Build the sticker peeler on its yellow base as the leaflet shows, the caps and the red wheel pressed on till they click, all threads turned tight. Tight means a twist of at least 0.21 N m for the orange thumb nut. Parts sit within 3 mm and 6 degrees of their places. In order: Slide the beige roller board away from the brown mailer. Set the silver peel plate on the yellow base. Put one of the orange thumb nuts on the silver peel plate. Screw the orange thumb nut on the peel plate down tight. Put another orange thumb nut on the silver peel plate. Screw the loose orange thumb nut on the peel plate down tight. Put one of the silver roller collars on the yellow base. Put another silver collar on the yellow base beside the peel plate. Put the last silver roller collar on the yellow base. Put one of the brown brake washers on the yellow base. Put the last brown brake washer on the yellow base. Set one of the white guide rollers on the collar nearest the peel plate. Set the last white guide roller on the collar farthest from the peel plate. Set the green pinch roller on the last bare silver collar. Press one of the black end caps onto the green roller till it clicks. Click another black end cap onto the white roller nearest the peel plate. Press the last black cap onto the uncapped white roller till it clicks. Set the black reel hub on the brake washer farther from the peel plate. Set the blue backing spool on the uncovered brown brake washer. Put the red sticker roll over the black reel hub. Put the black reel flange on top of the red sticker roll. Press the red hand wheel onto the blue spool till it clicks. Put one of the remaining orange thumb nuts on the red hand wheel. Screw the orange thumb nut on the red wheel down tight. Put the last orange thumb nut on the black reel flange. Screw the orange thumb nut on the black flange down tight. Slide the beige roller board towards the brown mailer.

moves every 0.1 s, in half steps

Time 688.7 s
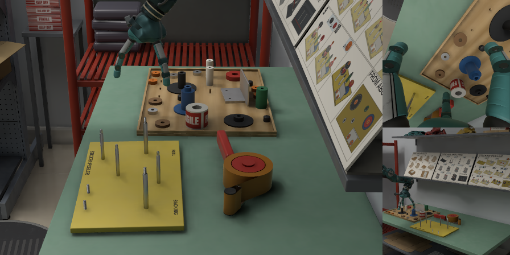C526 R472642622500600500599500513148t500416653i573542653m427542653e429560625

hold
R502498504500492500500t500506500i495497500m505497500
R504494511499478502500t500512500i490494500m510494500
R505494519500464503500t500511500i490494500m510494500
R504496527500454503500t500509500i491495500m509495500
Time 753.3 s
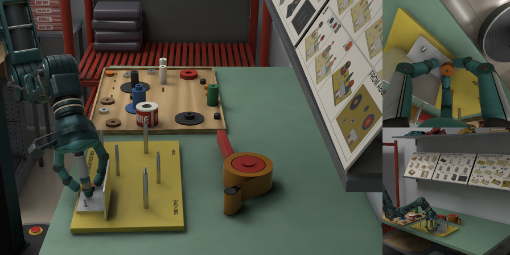C526 R447663512514599496474507596034t500475652i522513652m478513653e403634583

hold
hold
hold
R506500512
R508500522
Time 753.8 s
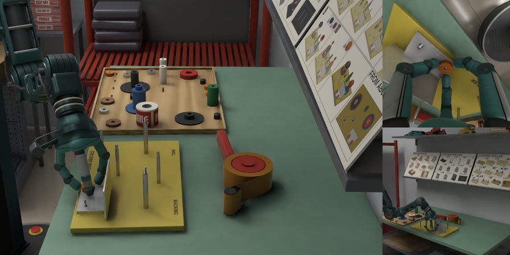C526 R447663513514599496474507596034t500475652i522513652m478513652e403634584

R495500516
R476500504t500501500
R467500509
R465500521t500505499
R475502534t500507498
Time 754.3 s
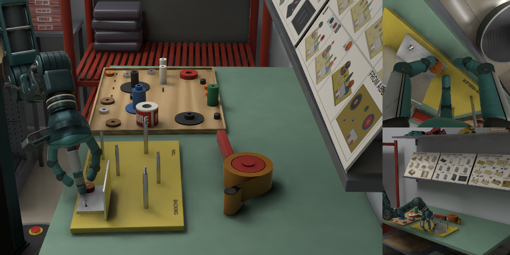C526 R442663516515599496474508596039t500468654i522513652m478513652e400636587

R485502531t500510497
R484502487t500511497
R484500441t500511497
R493500445t500502499
R511502483t500497501
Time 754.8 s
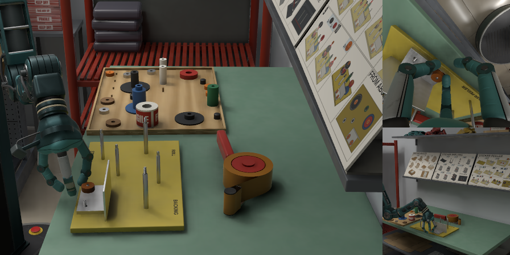C526 R438664511514599497474507596031t500479651i522513652m479512652e399635584

R528500507
R539498503t500497501m498501501
R543498488m495503502
R543496478t500499500m492505503
R548496495m490506504
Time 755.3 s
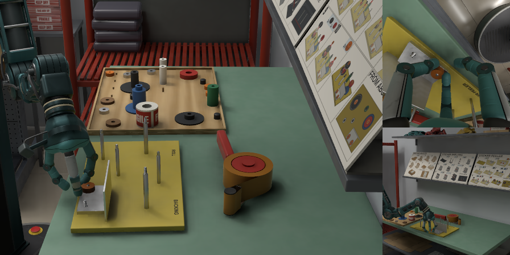C526 R441664513512599498473505596028t500475652i522513652m486508649e401634583

R549498516m488507504
R523498516m486508505
R482504516m496503501
R460500530m502499499
R459500544t500506498m504497498
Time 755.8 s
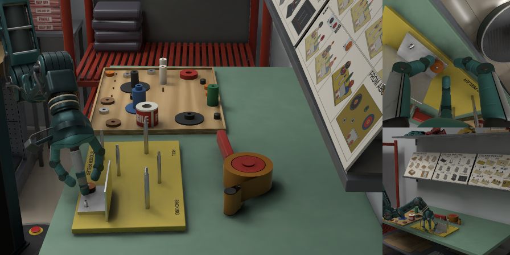C526 R444663515515599496474508596043t500466655i522513652m474515653e400636587

R466502516t500511497m504498499
R485502477t500513497
R514500460t500504499
R537502471t500499500
R539500475
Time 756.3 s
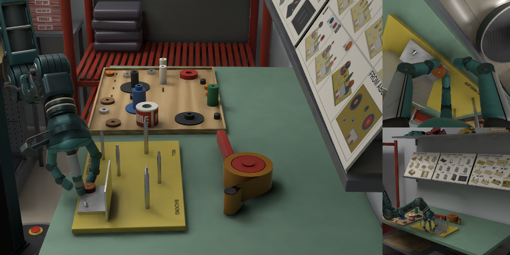C526 R444664512514599497474507596033t500476652i522513652m478513653e401635585

R529498480t500498501
R522498505
R514500534m503498499
R492502532
R470500515
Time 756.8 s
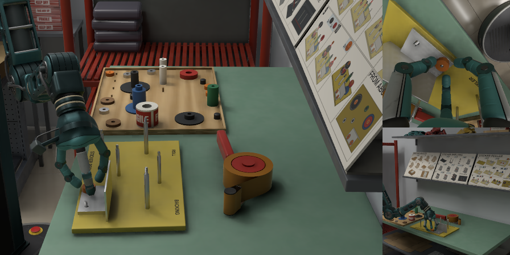C526 R446663515515599496474508596038t500469654i522513652m478513652e402635585

R459502526
R462502541t500508497
R472502516t500511496
R485502477t500513496
R510500459t500503499
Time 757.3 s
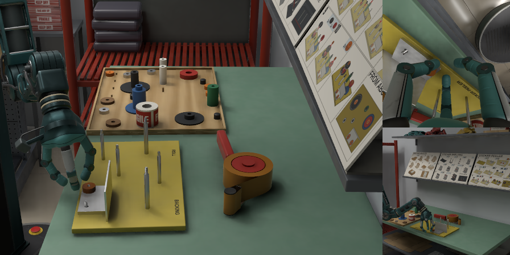C526 R439663515515599496474508596032t500478651i522513652m478513652e398636588

R534502468t500498501
R540500473
R532498480t500497501
R525498505
R513500531
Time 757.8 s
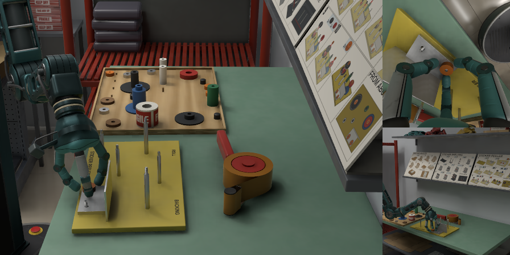C526 R447663512514599496474507596035t500475652i522513652m477513653e403634582

R490502531
R469500516
R460502527t500505499
R463502539t500508498
R470502515t500511497
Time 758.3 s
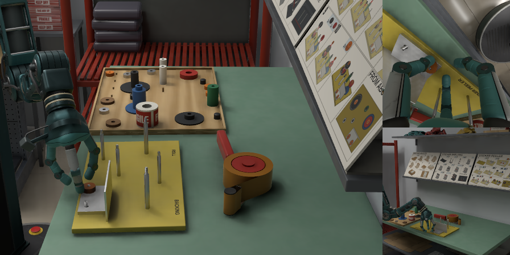C526 R440663519515599496475508596037t500470654i522513652m478513652e399637589

R484502479t500513496
R510498459t500503499
R535502469t500498501
R540500473
R530498475500498500500
